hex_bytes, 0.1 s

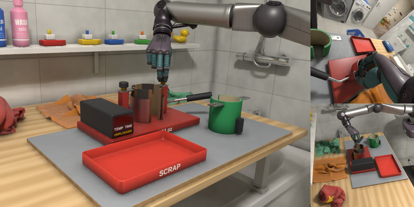R 33 163 933, 0 100 0, -11 0 -99, 24, tips 17 27 124, 24 66 126, 6 67 125, -10 42 56, -22 41 51. Camera 324, 1 26 96, 100 -4 0

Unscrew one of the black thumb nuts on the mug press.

8018018008007FF9F4A817FE7E68007FE82A8028008158008017F28148047F380D
